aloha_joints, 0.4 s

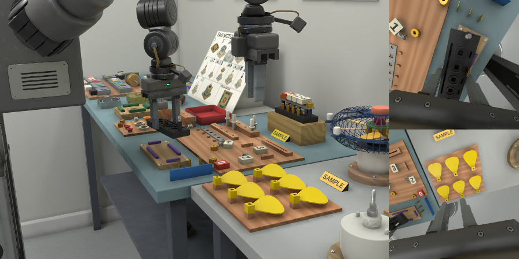R joints 130 47 -123 120 -75 22 -22, 453 -338 1077, 0 1 -100, 0 -100 -1, 26. L joints 115 -10 -118 122 -51 5 -39, 346 -4 944, 0 0 -100, -97 -24 -1, 50. Torso joints 748. Base. Camera 69 -1175 1274, 28 92 -28, 95 -30 -3
[2.005, -0.168, -2.065, 2.125, -0.881, 0.091, -0.688, 0.45, 2.276, 0.812, -2.149, 2.087, -1.301, 0.389, -0.377, 0.23, 0.748, 0.000, 0.000, 0.000]

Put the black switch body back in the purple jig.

[1.879, -0.199, -2.100, 2.110, -0.910, -0.021, -0.852, 0.36, 2.296, 0.834, -2.190, 2.090, -1.293, 0.379, -0.407, 0.23, 0.748, 0.000, 0.000, 0.000]
